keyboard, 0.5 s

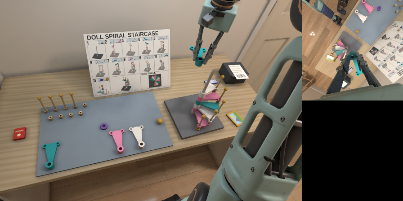R 223 414 559, -1 100 0, -93 -1 36, 25. Base. Camera 770, 8 77 63, 99 -10 0

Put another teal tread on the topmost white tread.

> d55 r9 w10 e4 x5
